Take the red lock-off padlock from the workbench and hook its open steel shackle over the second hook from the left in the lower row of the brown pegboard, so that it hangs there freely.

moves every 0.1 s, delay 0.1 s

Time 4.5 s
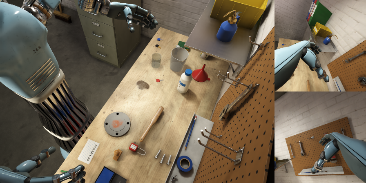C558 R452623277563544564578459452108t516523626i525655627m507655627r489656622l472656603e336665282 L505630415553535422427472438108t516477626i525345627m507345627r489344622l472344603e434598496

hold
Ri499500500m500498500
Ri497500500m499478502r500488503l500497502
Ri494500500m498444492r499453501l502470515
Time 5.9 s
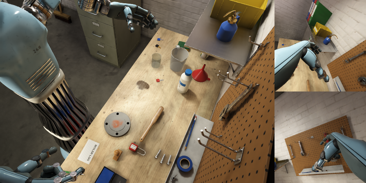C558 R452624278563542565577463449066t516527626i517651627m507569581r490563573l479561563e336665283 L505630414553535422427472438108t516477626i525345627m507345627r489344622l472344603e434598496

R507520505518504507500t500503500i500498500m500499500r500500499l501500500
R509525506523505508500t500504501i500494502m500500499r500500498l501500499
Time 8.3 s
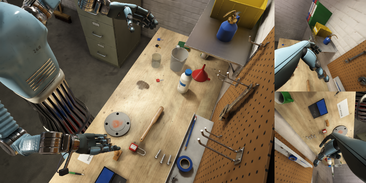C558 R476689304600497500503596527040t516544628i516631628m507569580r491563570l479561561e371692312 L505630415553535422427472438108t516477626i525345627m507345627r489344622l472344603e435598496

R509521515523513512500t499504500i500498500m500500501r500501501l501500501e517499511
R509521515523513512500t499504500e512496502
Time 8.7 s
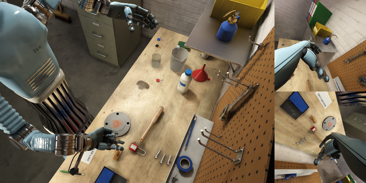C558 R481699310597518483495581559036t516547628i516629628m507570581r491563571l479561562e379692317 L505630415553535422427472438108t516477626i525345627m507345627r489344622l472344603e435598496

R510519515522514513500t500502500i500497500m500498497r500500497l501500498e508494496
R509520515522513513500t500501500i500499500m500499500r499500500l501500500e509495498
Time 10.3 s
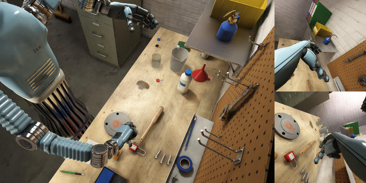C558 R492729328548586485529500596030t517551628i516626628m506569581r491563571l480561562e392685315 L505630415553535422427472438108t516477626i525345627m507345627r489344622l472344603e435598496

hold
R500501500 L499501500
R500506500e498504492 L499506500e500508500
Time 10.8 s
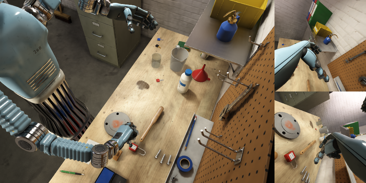C558 R492731328548586485529500596030t517551628i516626628m506569581r491563571l480561562e392685314 L505632415553535422427472438108t516477626i525345627m507345627r489344622l472344603e435599496

R500525500e499515490 L500525500e501520499
R500523500e500516492 L500523500e501520499
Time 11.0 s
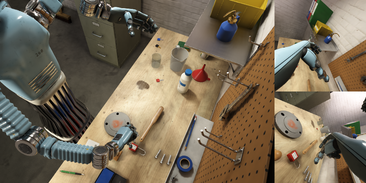C558 R492736328548586485529500596030t517551628i516626628m506569581r491563571l480561562e391688311 L505638415553535423427472438108t516477626i525345627m507345627r489344622l472344603e435603496

R500521500e500516493 L500520499e500520499
R499520500e500517494 L500521500e500520500
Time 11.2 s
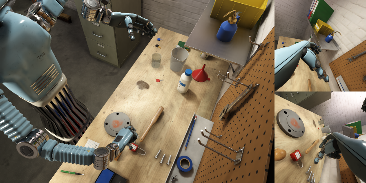C558 R492741328548586485529500596030t517551628i516626628m506569581r491563571l480561562e391692309 L505643415553535422427472438108t516477626i525345627m507345627r489344622l472344603e435608496

R499520499e499517494 L500520500e500520500
R500519499e500517494 L500518500e500520500
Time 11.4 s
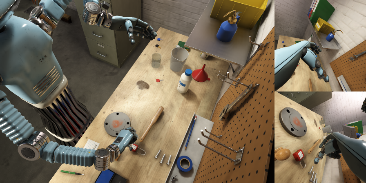C558 R492746328548586485529500596030t517551628i516626628m506569581r491563571l480561562e390695308 L506647415553535422427472438108t516477626i525345627m507345627r489344622l472344603e435612496

R499519500e500517494 L500519500e500521500
R499519500e500516494 L500519500e500520500
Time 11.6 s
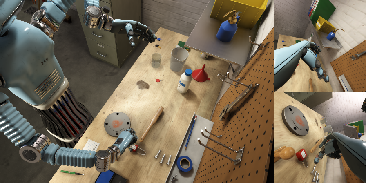C558 R492750328548586485529500596030t517551628i516626628m506569581r491563571l480561562e390699307 L506651415553535422427472438108t516477626i525345627m507345627r489344622l472344603e435617496

R500518500e500515493 L500518499e500519500
R500517500e500515492 L500518499e500520500
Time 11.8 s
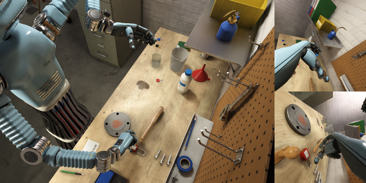C558 R492754328548586485529500596030t517551628i516626628m506569581r491563571l480561562e390703306 L506656415553535422427472438108t516477626i525345627m507345627r489344622l472344603e435621496

R500513500e499514490 L500515500e500521500
R499507500e500506491 L500508500e499513500
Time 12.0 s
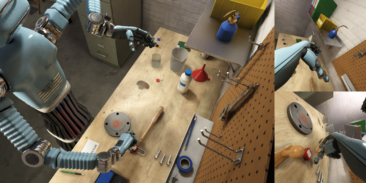C558 R492758328548586485529500596030t517551628i516626628m506569581r491563571l480561562e390706304 L506660414553535422427472438108t516477626i525345627m507345627r489344622l472344603e435625496

Re500499494
R500499500
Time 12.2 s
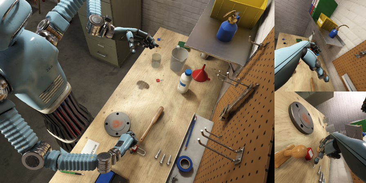C558 R492759328548586485529500596030t517551628i516626628m506569581r491563571l480561562e390708302 L506661414553534422427472438108t516477626i525345627m507345627r489344622l472344603e435629496

L499500500
hold
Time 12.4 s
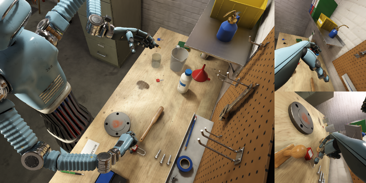C558 R492759328548586485529500596030t517551628i516626628m506569581r491563571l480561562e390707301 L506661414553535422427472438108t516477626i525345627m507345627r489344622l472344603e435629496

hold
R499502500
R499506500t499501500i500499500
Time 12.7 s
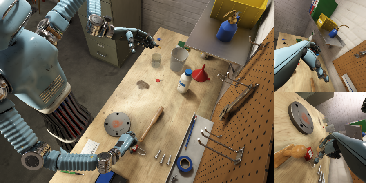C558 R492759328548586485529500596030t517551628i516626628m506569581r491563571l480561562e390707301 L506661414553535422427472438108t516477626i525345627m507345627r489344622l472344603e435629496

R499512499500501501500i500498500m501500499r500500499
R500517499500502501500i500499500m501500500r499500500
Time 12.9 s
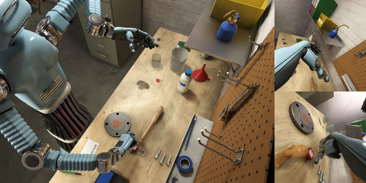C558 R492760328548586485529500596030t517551628i516626628m506569581r491563571l480561562e390707302 L506661414553535422427472438108t516477626i525345627m507345627r489344622l472344603e435629496

R500519500t500501500i500498500m500500499
R499519500i500499500m500499500
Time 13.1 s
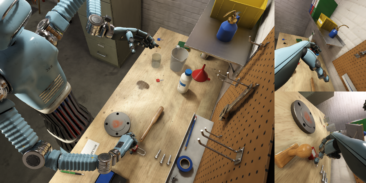C558 R492764328547587485531500595029t516552628i516625628m507569581r491563571l480561562e390708303 L506661414553535422427472438108t516477626i525345627m507345627r489344622l472344603e435629496

R499515500i500498500
R500511499i500501500
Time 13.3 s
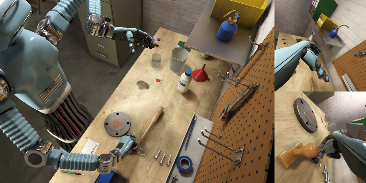C558 R492768328547587485531500595028t517552628i516624628m507569581r490563571l479561562e391709305 L506661414553535422427472438108t516477626i525345627m507345627r489344622l472344603e435629496

R500506499t499502500i500501500
hold
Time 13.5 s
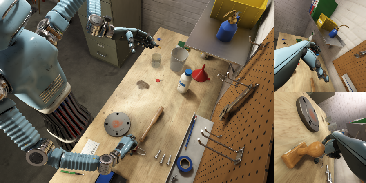C558 R492771328547587485531500595028t517552628i516624628m507569581r490563571l479561562e392710306 L506661414553535422427472438108t516477626i525345627m507345627r489344622l472344603e435629496

hold
Rt500504500i500495500
hold
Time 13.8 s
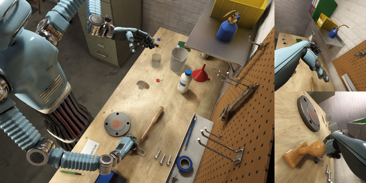C558 R492771328547587485531500595027t517553628i516624628m507569581r490563571l479561562e392710306 L506661414553535422427472438108t516477626i525345627m507345627r489344622l472344603e435629496

Ri500495500
Rt499503499i500495500
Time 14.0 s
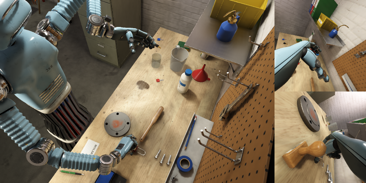C558 R492771328547587484531500595023t517555628i516621628m507569581r490563571l479561562e392710306 L506661414553535422427472438108t516477626i525345627m507345627r489344622l472344603e435629496

Rt499503499i500495500
Rt499504500i500495500
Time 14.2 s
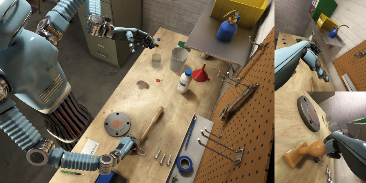C558 R492771328547587484531500595021t517556628i516618628m507569581r490563571l479561562e392710306 L506661414553535422427472438108t516477626i525345627m507345627r489344622l472344603e435629496

Rt499505500i500495500
Rt499501500i500499500
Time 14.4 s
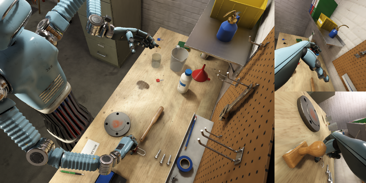C558 R492771328547587484531500595018t517557628i516615628m507569581r490563571l479561562e392710306 L506661414553535422427472438108t516477626i525345627m507345627r489344622l472344603e435629496

Rt499504500i501495499m500499498r500500498l501500498
Rt500508499i502490498m500499496r500500496l501500496
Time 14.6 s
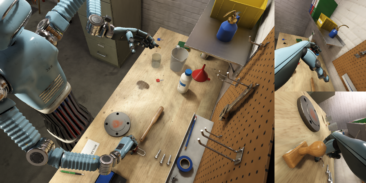C558 R492771328547587484531500595017t517558628i516614628m507569581r490563571l479561562e392710306 L506661414553535422427472438108t516477626i525345627m507345627r489344622l472344603e435629496

Rt500511499i502487498
Rm501499496r500500496l501500496
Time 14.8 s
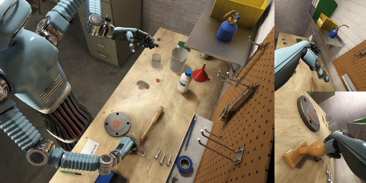C558 R492771328547587484531500595016t517559628i517613627m507569581r490563569l479561560e392710306 L506661414553535422427472438108t516477626i525345627m507345627r489344622l472344603e435629496

Rt499510499i501486498m501499496r500500496l501500497
Rr500500496l501500497
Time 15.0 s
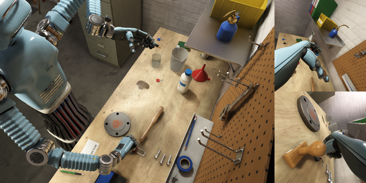C558 R492771328547587484531500595014t517560628i517613627m507569579r491562567l479561558e392710306 L506661414553535422427472438108t516477626i525345627m507345627r489344622l472344603e435629496

Rm500499496r500500496l500500497
R500498500
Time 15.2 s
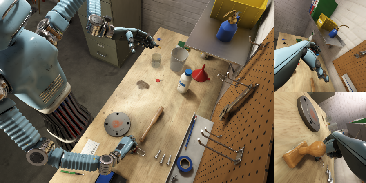C558 R492771327547587484531500595014t517561628i516613627m507569579r491562565l479561556e392710306 L506661414553535422427472438108t516477626i525345627m507345627r489344622l472344603e435629496

R500494501500500499500r499500496l500500497
R501486501499501498500
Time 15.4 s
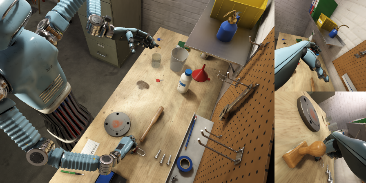C558 R492771328547587484531500595014t517561628i516613627m506569579r491562562l479561554e392710306 L506661414553535422427472438108t516477626i525345627m507345627r489344622l472344603e435629496

R501476501497501496500m501499496r500501498l501501497
R501467500496501494500
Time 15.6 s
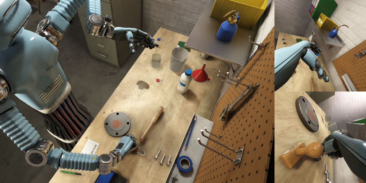C558 R492768328548586484532500595014t517561628i516613627m506569578r490562560l478561553e390710305 L506661414553535422427472438108t516477626i525345627m507345627r489344622l472344603e435629496

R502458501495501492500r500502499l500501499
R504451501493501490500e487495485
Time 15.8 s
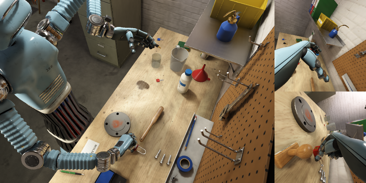C558 R492761328552583480532502595014t517561628i516613627m507569578r491562559l479562551e387709301 L506661414553535422427472438108t516477626i525345627m507345627r489344622l472344603e435629496

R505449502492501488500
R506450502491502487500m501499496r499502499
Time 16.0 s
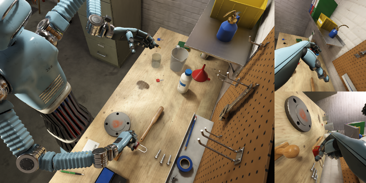C558 R494750328557578476534505594014t517561628i516613627m507569578r491563559l478562551e384708298 L506661414553535422427472438108t516477626i525345627m507345627r489344622l472344603e435629496

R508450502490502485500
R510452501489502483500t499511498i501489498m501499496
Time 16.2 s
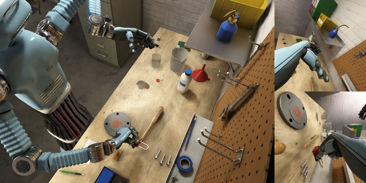C558 R495739328564570469536508593007t517564627i517607627m507569578r491564558l478563551e383706295 L506661414553535422427472438108t516477626i525345627m507345627r489344622l472344603e435629496

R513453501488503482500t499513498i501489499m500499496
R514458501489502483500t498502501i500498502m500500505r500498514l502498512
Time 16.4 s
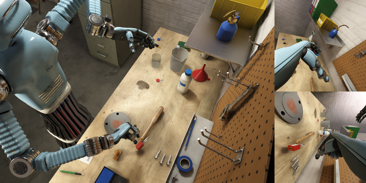C558 R498728328572559463538511592000t518570627i518600625m507569577r490565558l478563551e382705293 L506661414553535422427472438108t516477626i525345627m507345627r489344622l472344603e435629496

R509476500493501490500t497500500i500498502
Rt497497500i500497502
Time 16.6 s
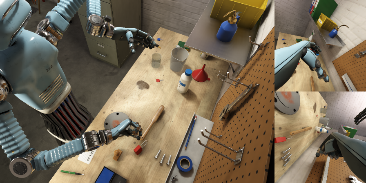C558 R501717328578546457542514590000t519577626i518596626m506567577r490563562l479561554e383704293 L506661414553535422427472438108t516477626i525345627m507345627r489344622l472344603e435629496

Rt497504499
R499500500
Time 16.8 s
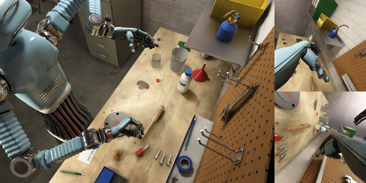C558 R502716328579543455543515589000t519576626i518597628m506566580r490563571l479560563e383704294 L506661415553535422427472438108t516477626i525345627m507345627r489344622l472344603e435629496

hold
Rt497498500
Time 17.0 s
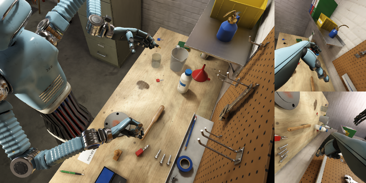C558 R502716327579543455542515589000t519578626i518595628m506568581r490563572l479560563e383704294 L506661414553535422427472438108t516477626i525345627m507345627r489344622l472344603e435629496

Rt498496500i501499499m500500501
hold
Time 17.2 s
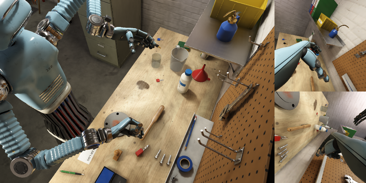C558 R502716328579543455542515589000t519579626i518595628m506569581r490563572l479560563e383704294 L506661414553535422427472438108t516477626i525345627m507345627r489344622l472344603e435629496

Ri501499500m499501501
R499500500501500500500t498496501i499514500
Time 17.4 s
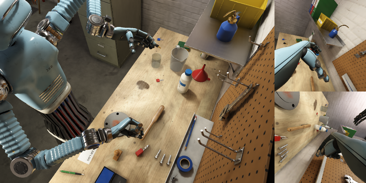C558 R502716328579543455542515589000t518577626i519594627m506568581r490563572l479560563e383704294 L506661414553535422427472438108t516477626i525345627m507345627r489344622l472344603e435629496

R499501499504500499500t498488502i498526500
R498503497508500497500t499481502i498528500
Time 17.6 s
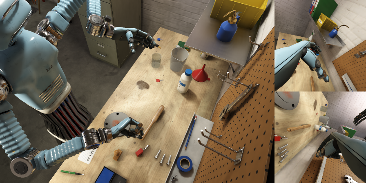C558 R502716328579543456542514589000t517575626i519598628m506569582r490563572l479560563e383704294 L506661414553535422427472438108t516477626i525345627m507345627r489344622l472344603e435629496

R497505495513500494500m501500500
R496506494518500492500t500487500
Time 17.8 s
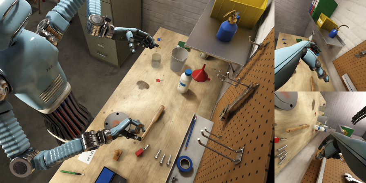C558 R502716327579544458543508590013t516565628i517619628m505569582r490563572l479560563e381706294 L506661414553535422427472438108t516477626i525345627m507345627r489344622l472344603e435629496

R494506493523502491500
R493506493526505490500t500499499i499501500m501500500
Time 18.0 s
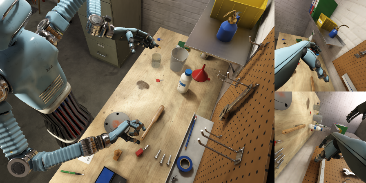C558 R501718326582545464543494590026t516554630i517625628m506569582r490563572l479560563e377708294 L506661414553535422427472438108t516477626i525345627m507345627r489344622l472344603e435629496

R493505494527507491500t500501498
R494503495527508492500
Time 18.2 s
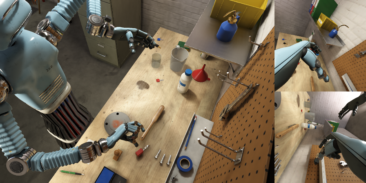C558 R499719325584545470544473586030t516551629i517626628m507569582r490563572l479560563e372713298 L506661414553535422427472438108t516477626i525345627m507345627r489344622l472344603e435629496

R494501496527510493500
R493500497527511495500
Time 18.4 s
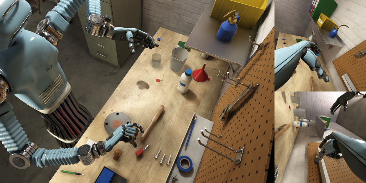C558 R498720324585546475547454575030t516551628i516626628m507570582r490563572l479560563e369721307 L506661414553535422427472438108t516477626i525345627m507345627r489344622l472344603e435629496

R493498497527512496500
R494496498527512496500
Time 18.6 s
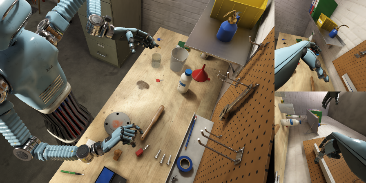C558 R497720323585548478551438560029t516552628i516626628m507570582r490563572l479560563e366726316 L506661414553535422427472438108t516477626i525345627m507345627r489344622l472344603e435629496

R495495499527512497500
R495495499526513498500
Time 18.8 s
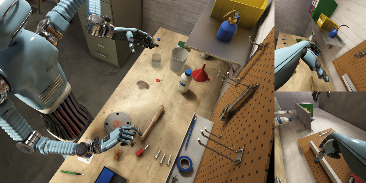C558 R495719323584550480553426541029t516552628i516626628m507570582r490563572l479560563e364730325 L506661414553535422427472438108t516477626i525345627m507345627r489344622l472344603e435629496

R495494499526513499500
R495495499526514500500
